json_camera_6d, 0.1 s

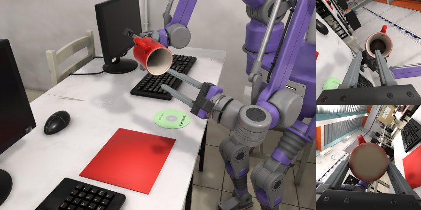R -25 -144 799, 1 35 -94, -40 86 32, 76. L 30 -65 745, -74 -46 49, 38 -89 -26, 32. Camera 487, 0 -88 -48
{"right": {"position": [-0.025, -0.144, 0.799], "rotation": [-0.917, -0.371, -0.144, -0.398, 0.861, 0.316], "gripper": 0.076}, "left": {"position": [0.030, -0.065, 0.745], "rotation": [-0.553, 0.010, -0.833, 0.381, -0.886, -0.263], "gripper": 0.032}}

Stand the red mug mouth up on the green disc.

{"right": {"position": [-0.022, -0.146, 0.799], "rotation": [-0.924, -0.364, -0.117, -0.382, 0.883, 0.274], "gripper": 0.066}, "left": {"position": [0.028, -0.067, 0.748], "rotation": [-0.555, 0.021, -0.832, 0.383, -0.881, -0.278], "gripper": 0.032}}
